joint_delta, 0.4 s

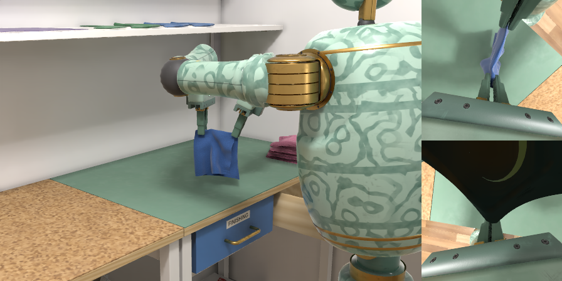R joints 63 7 -54 106 95 -138 91, 483 21 974, 32 20 -93, 53 -85 0, 3. L joints 95 14 -85 69 124 -114 -56, 575 76 973, -1 0 -100, -53 85 0, 9. Torso joints 304. Base. Camera -604 985 1312, 76 -61 -24, -62 -78 0

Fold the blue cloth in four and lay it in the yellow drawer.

R482529551505542508335497 L516515474542512521640496 B500500500
